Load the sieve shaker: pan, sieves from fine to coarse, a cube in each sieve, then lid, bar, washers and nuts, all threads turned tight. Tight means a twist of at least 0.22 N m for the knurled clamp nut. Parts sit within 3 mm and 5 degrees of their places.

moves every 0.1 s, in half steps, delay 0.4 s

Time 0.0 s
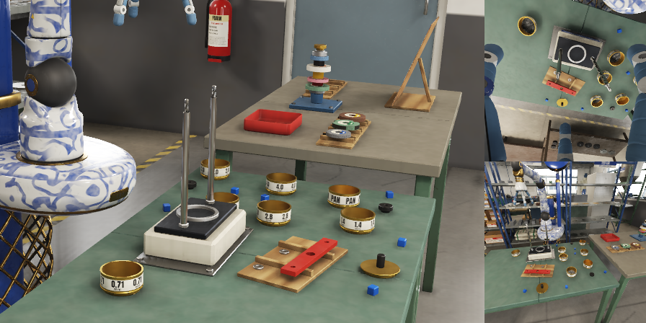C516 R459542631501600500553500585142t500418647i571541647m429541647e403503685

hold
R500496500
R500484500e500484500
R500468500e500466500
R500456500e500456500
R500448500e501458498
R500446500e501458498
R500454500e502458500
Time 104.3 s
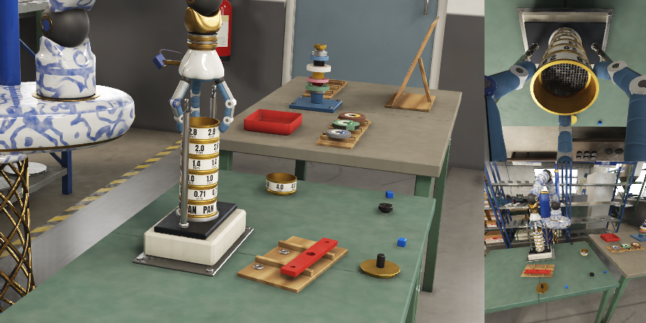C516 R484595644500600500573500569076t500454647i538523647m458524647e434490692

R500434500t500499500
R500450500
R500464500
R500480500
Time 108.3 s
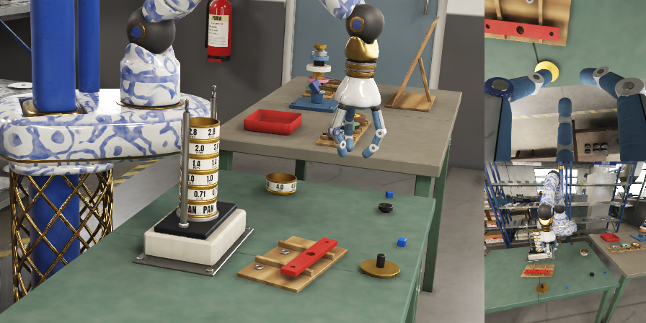C516 R563607644500600501581500559038t500474646i524514647m476514647e503502682

R569582526500508498500t500506498i493495497m508495497
R569580526500508498500t500499501i501501501m499501501
R564580525500508498500
R554576519500506498500m495503502
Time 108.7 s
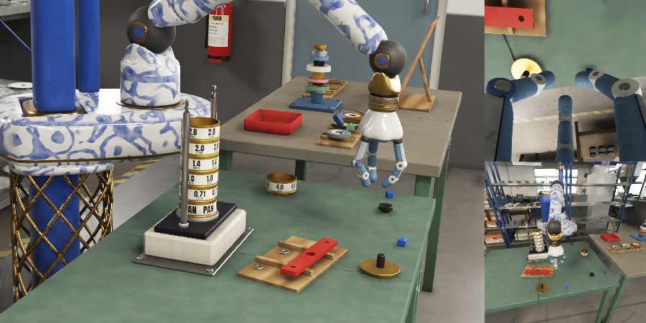C516 R575622649499600500583501555028t500478646i519511645m481511645e515516682

R536564513500504498500
R520548505
R509526502
hold
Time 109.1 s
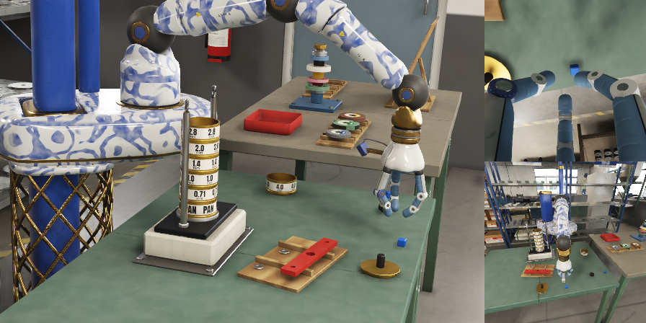C516 R591642656499600500587501550028t500477647i519511646m481511646e526536683

R500500500
hold
Rt500503500i498498500m502499500
R500506500500492500500t500506500i496497500m504498500
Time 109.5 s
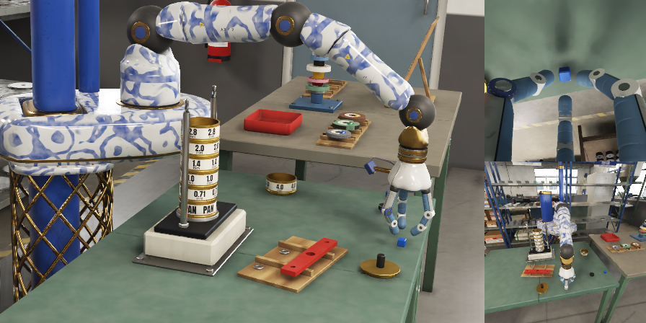C516 R595650657500600500587500549031t500477647i520512647m480512646e529549684

R500514500500484500500
R500518500500482500500t500506500i496498500m504498500
R500516500500484500500t500506500i496498500m504498500
R500510500500490500500t500506500i496498500m504498500
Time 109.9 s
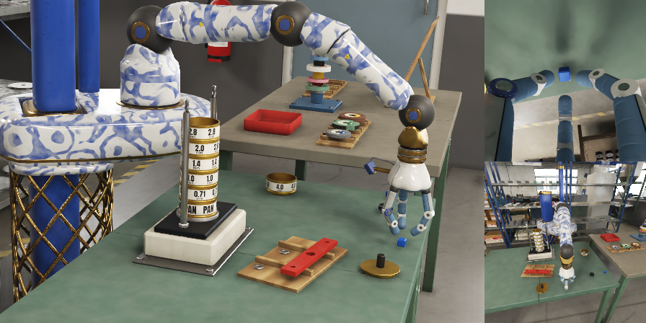C516 R595650657500600500587500549028t500478647i519511647m480511646e529549684

Rt500506500i495497500m504497500
Rt500506500i495497500m504497500
Rt500506500i495497500m504497500
Rt500506500i495497500m505498500
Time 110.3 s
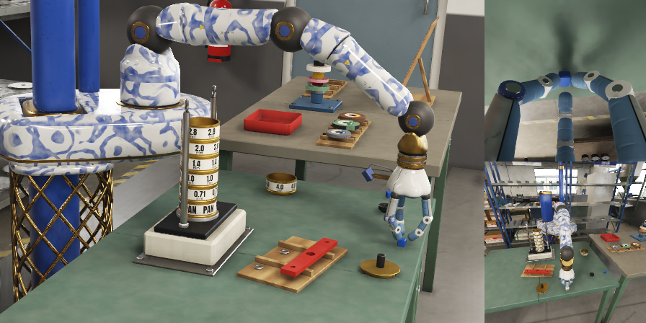C516 R595654657500600500580500559016t500486647i514508647m485509647e529552684

Rt500501499i499499499m505498500
Rt500503498i497498498m502499499
Rt500506497i493495496m505497497
Rt500508496i491495495m507496495
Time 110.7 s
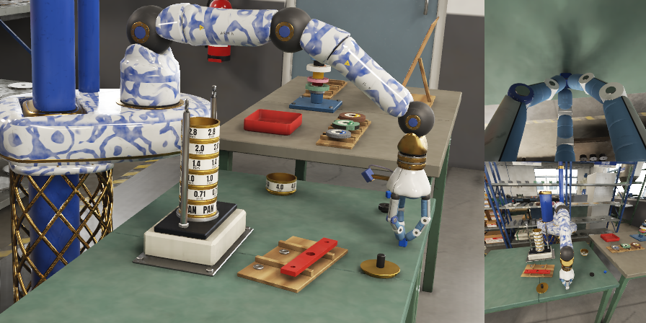C516 R595654657500600500580500560005t500492648i510506648m490506647e529552684

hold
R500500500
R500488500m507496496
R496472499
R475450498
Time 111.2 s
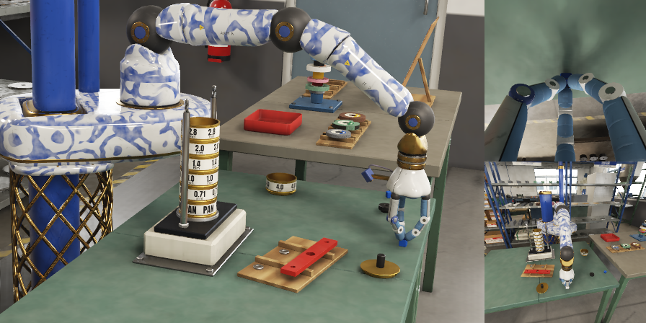C516 R595654657500600500580500560005t500492647i510506648m490506647e529552684

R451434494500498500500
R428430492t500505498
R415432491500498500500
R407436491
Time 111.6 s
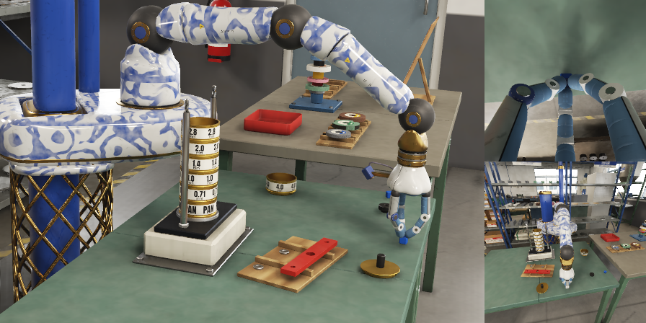C516 R595652657500600500580500560005t500493647i510507648m490506647e529549684

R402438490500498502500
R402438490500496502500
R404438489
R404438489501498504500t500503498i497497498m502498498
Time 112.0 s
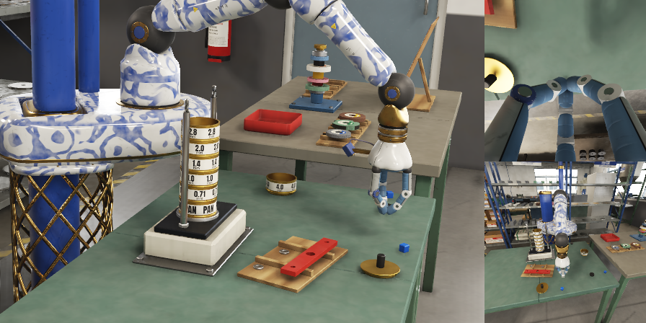C516 R581638655501600499579500561000t500495646i507505646m492505646e522526683

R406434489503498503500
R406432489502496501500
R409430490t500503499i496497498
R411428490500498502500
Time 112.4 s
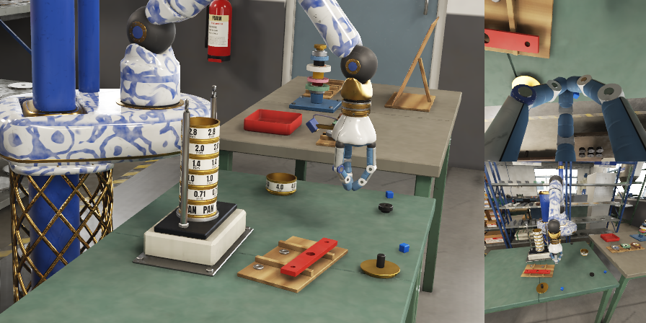C516 R561625653502600499578499562000t500495646i507505646m492505646e508507682

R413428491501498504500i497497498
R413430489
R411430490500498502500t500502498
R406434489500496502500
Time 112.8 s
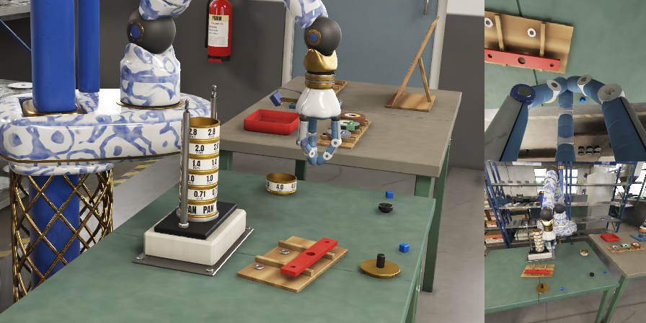C516 R544613651501600500577499564000t500495646i507505646m492505646e492492684

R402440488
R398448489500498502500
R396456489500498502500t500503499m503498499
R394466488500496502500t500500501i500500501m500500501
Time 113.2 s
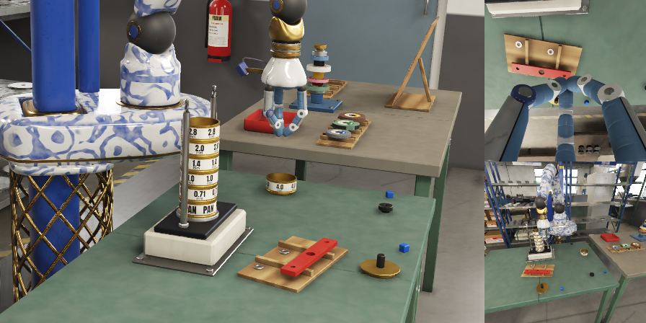C516 R523596648501600500576500565000t500495646i507505646m492505646e476482691

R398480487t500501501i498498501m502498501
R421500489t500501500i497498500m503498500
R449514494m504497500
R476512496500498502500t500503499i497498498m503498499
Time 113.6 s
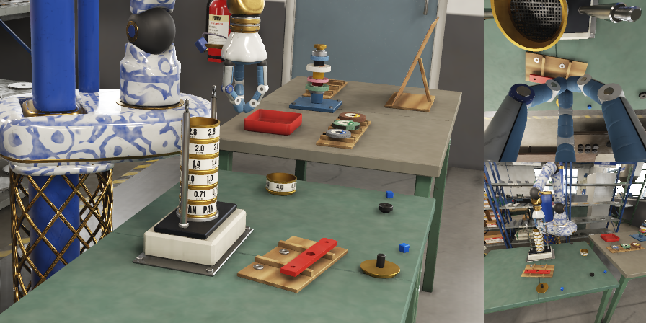C516 R505586646501600499575500567000t500494646i507505646m492505645e461477700

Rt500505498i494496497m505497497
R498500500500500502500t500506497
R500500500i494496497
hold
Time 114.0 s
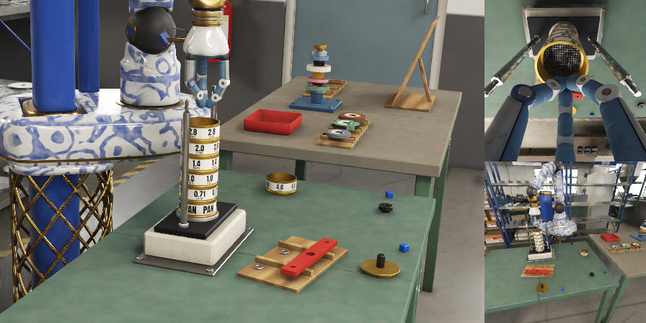C516 R485584644501600499574500568000t500493647i507505648m492505647e455476704

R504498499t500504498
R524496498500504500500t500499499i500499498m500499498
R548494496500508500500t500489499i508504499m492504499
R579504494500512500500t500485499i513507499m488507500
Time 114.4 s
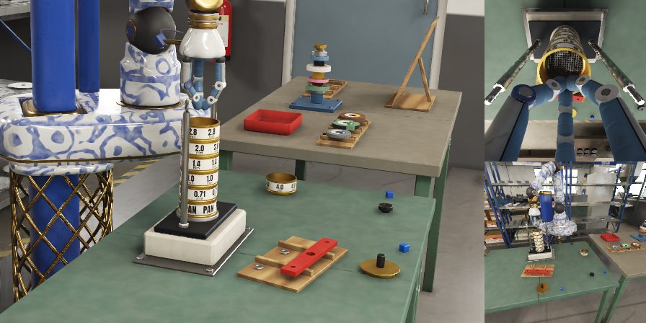C516 R484585644500600500573500568000t500494647i507505647m493505647e456476704

R598518496500516500500t500485500i513507500m488507501
R607534497500518500500i508504501
R605544500500516498500
R602552505500516498500i501501500
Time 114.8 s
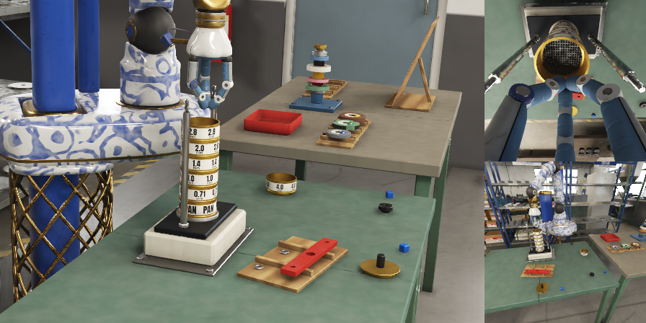C516 R489584643500600500575500566003t500491646i508505646m491505646e457476703

R601558507500516498500
R597564506500514498500
R593566507500514498500
R593568509500514498500
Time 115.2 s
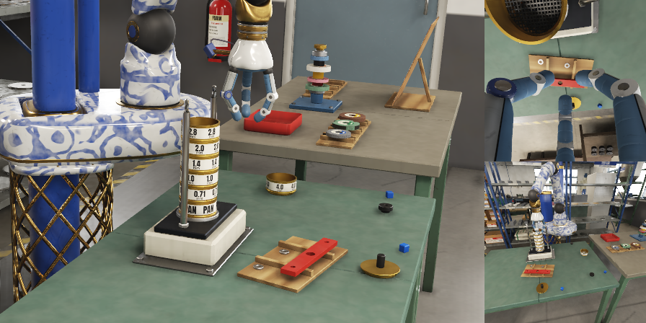C516 R507589643499600500582501558030t500477646i520511647m480511647e469480694

R593568507498514499500
R594568505498514499500
R594566505500516498500
R596564502500516498500
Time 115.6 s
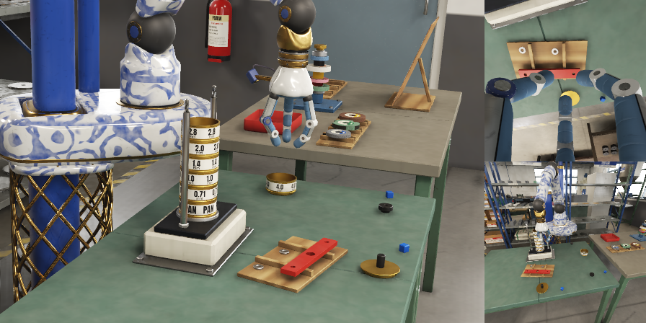C516 R531603645499600501588500548031t500476646i520512646m479512647e486488686

R598564502500514498500
R598562502500516498500
R598560502497516497500
R598560502497516497500
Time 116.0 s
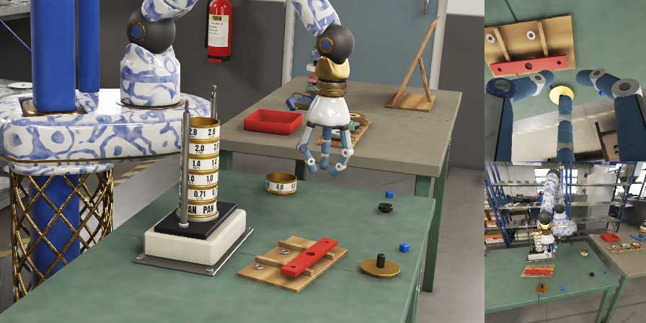C516 R548616646499600500592501539031t500476646i520512646m479512647e502501682

R596560504500516498500
R591564501500514498500
R583568501500512498500
R558562500499510496500
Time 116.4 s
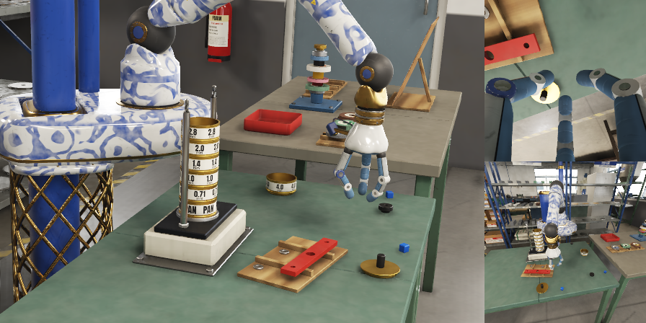C516 R571630647499600500596501527031t500476646i520512646m479512647e517519681

R531550500
R512526499
R504510499
hold
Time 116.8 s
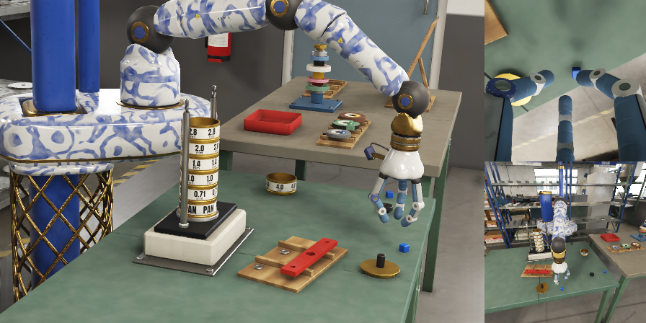C516 R588642649499600501598501518031t500476646i520512646m479512647e527544681

R500500500
R500500500t500502500i498499500m503498500
R500508502t500505500i496497500m505497500
R500516502498498500500
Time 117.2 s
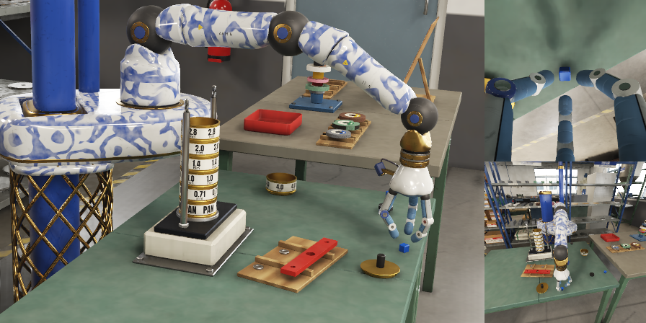C516 R594650649500600500599500515031t500476646i520512646m479512647e528554681

R500520500498496500500t500505500i496497500m505497499
R500516500500496500500t500505500i496498500m505497499
R500508500t500505500i496498500m505497500
Rt500505500i496498500m504498500
Rt500505500i496498500m504498500
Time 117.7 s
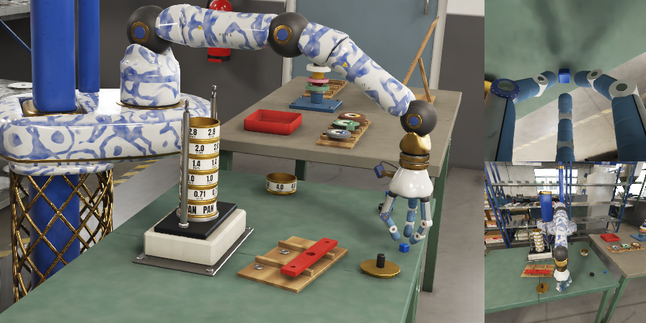C516 R595652649500600500599500515023t500480646i517510647m483510647e528555681

Rt500505500i496497500m505497500
Rt500505500i495497500
Rt500505500i495497500m505497500
Rt500501499i498499499
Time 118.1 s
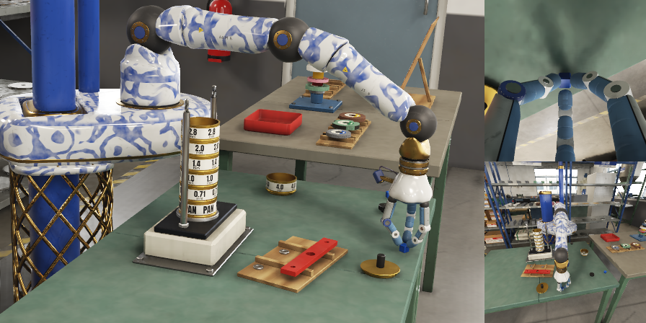C516 R595654649500600500599500517013t500486646i514508647m488507647e528557681

Rt500504497i494497496m505497496
Rt500506497i492496495m507496495
Rt500506497
hold
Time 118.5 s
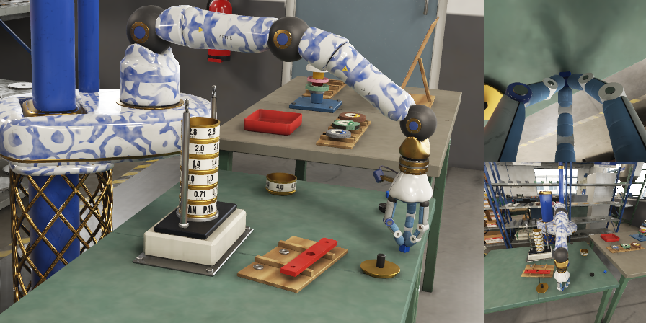C516 R595654649500600500599500517005t500490647i510506648m492505648e528557681

R498490500
R494474500
R477450498500496500500
R454434497500492500500
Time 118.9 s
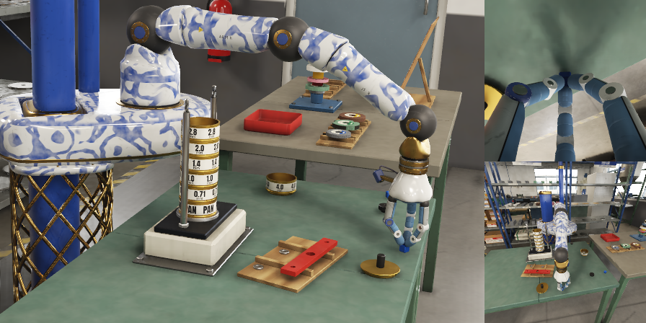C516 R595654649500600500599500517005t500490647i510506647m492505647e528557681

R429428498500488500500
R415432497500488502500
R406436497500486502500
R402438496500486502500
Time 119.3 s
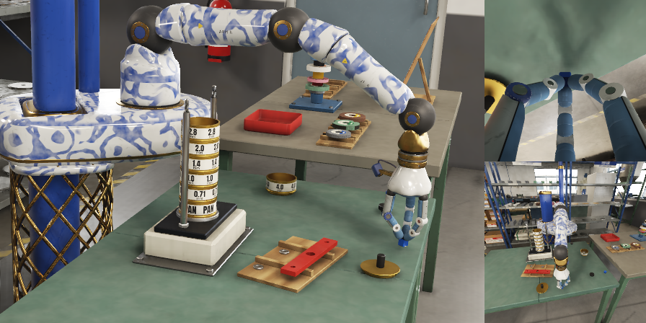C516 R593649649500600500598500518005t500490647i510507647m492505647e528549681

R402438496500486502500
R404438496501486504500
R404436496501484504500
R406434497500484502500
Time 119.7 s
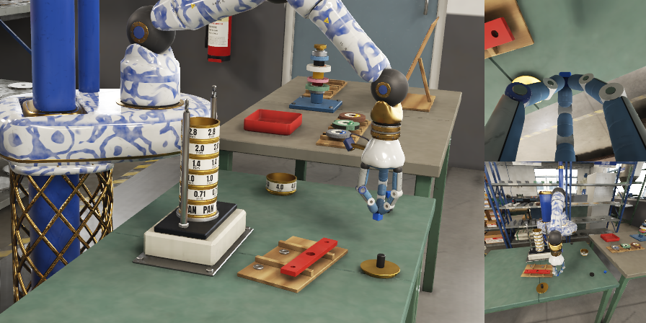C516 R576635648501600499596499527005t500490647i510507647m492505647e519523681

R408432497500486502500
R410430496500486502500
R412428496503486503500
R414428495503488503500
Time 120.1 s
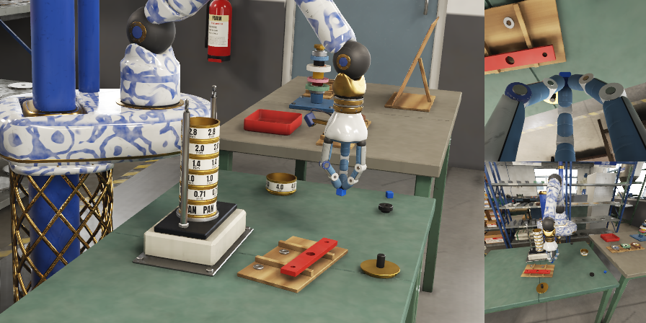C516 R556622647501600499593500537005t500490647i510507647m492505647e506505681

R412428496500488502500
R410428494500486502500
R406432495500486502500
R403440494500486502500
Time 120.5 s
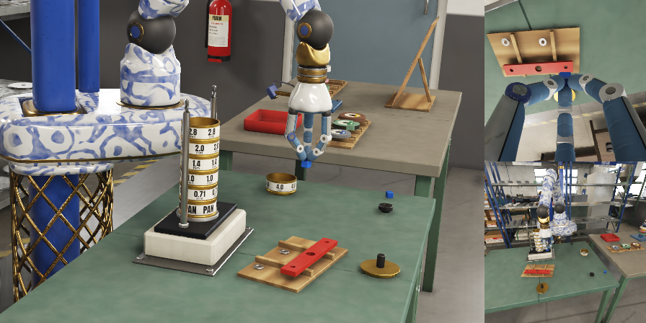C516 R537607646501600500589499546005t500490647i510507647m492505647e490491685

R400450495500484502500
R396458496500484502500
R393470494500484502500
R398482495500486502500
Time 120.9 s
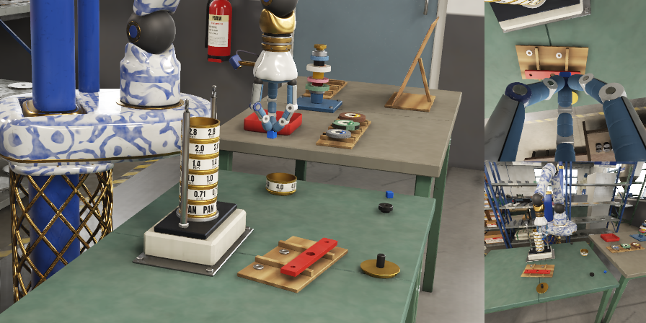C516 R518593645501600500584500554005t500490647i510507647m492505647e473481692

R420500496500490502500
R450514496501494504500
R474512496501496504500
hold
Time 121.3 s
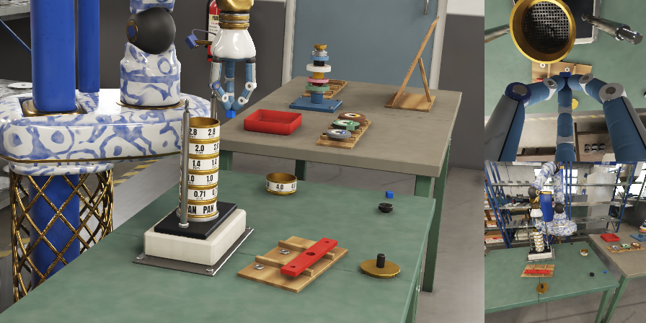C516 R496584645501600499577500564005t500490647i510507647m492505647e459476702

hold
hold
R502516500
R502532500
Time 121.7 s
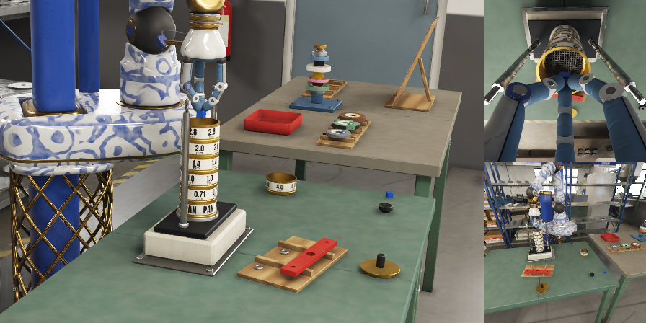C516 R484585644500600500574500568005t500490647i510507647m492505647e456476704

R502540500
R502536500
R500526500500498498500
R500518500
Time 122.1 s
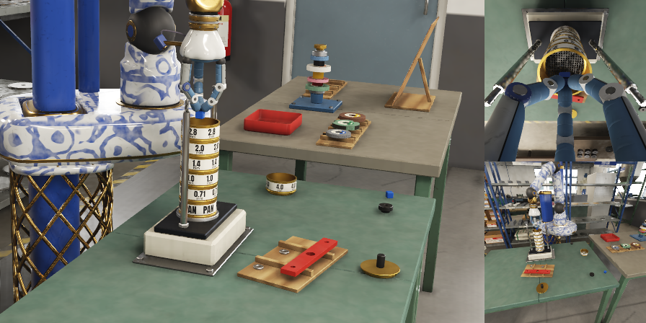C516 R484587644500600500573500568005t500490647i510507647m492505647e457476703

hold
hold
Ri494495496m506497496
Rt500504498i494496497m505497497
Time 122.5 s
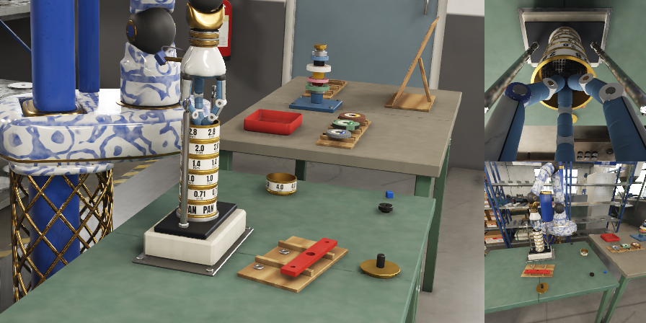C516 R484594644500600500573500568005t500490647i510507647m492505647e460477698

R500500500i495496497
Rt500502499i497497498m503499498
Rt500498499i500499498m499501499
Rt500495500i503501499m496503500
R500498500t500495500m495503500
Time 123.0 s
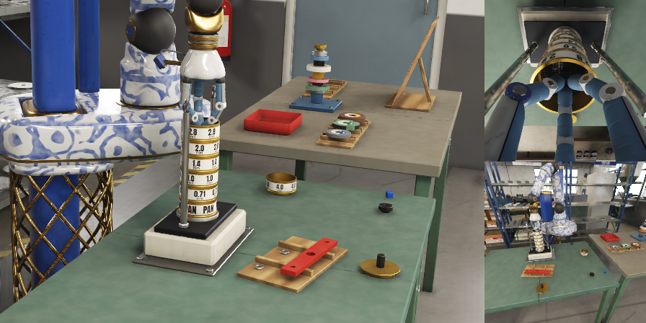C516 R484595644500600500573500568005t500490647i510507647m491504647e460477698

R500484500
R500468500t500499500m498501500
R500464500
R500468500
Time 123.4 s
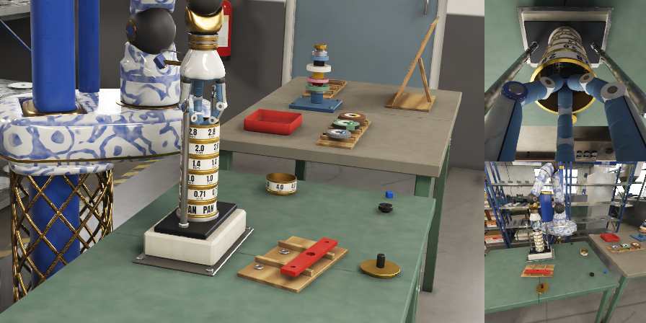C516 R484595644500600500573500568009t500487646i511506646m490506646e460477698

R500482500
hold
hold
hold
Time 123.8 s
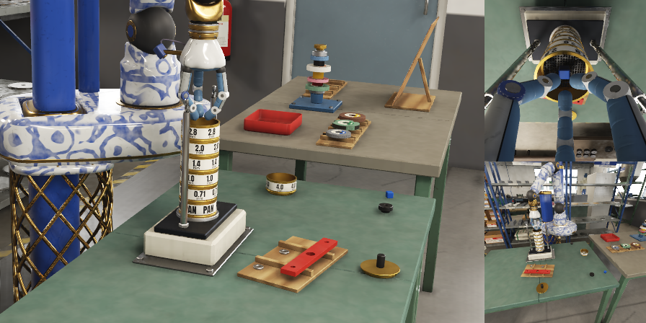C516 R484589644500600500573500569014t500485647i513507646m487507646e458476701

R503474503t500494500i505503500m495503500
R509446510t500489500i510506500m490506500
R523426527t500484500i514508500m486508500
R538418542t500483500i516509500m484509500
R550426559t500483500i516509500m484509500
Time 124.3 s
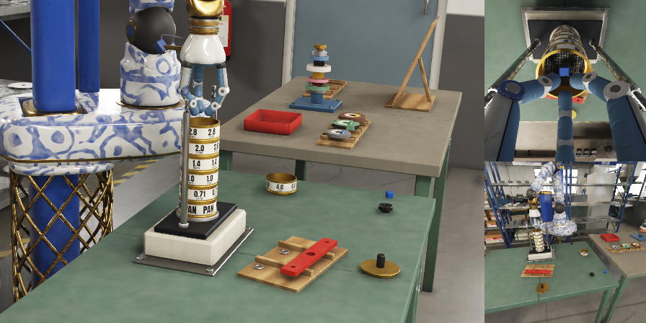C516 R484587644500600500573500568014t500485647i513508646m487508646e457476702

R560448571t500483500i517510500m484509500
R565482578t500482500i517510500m484510500
R566516582t500487500i513507500m487507500
R559550576
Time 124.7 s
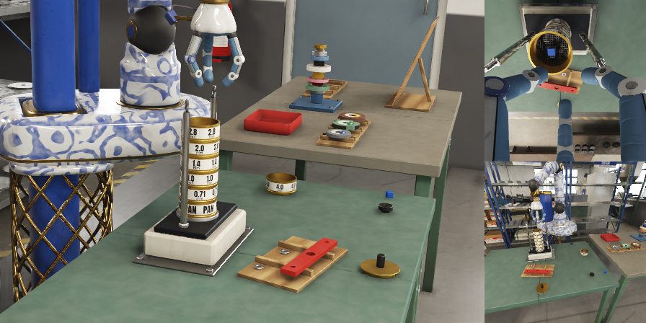C516 R490572650500600499573500568050t500466647i528516646m472516646e451475711

R550574568
R545588561502502500500t500499500m499501500
R540594558
R535596557
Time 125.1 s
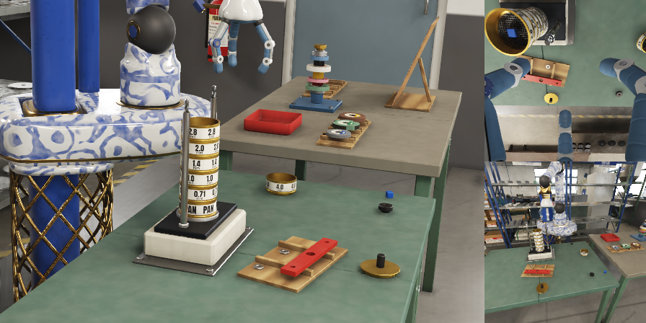C516 R502569665500600499573501569088t500447647i545526647m455526647e447475717

R531596556
R531596558
R532594562501502498500
R531586571
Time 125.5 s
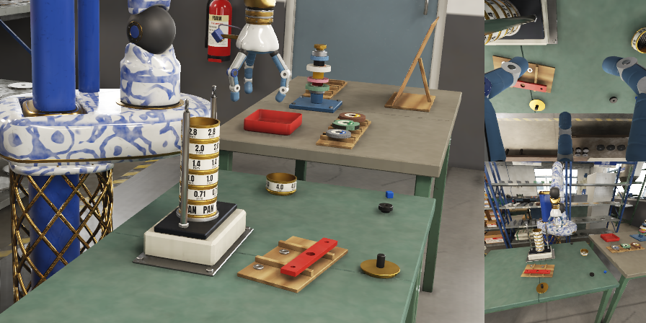C516 R512588680499600499573501568094t500445647i548527646m452528647e455475712

R531580581e587530484
R531570589
R530564593
R527558596500500500500
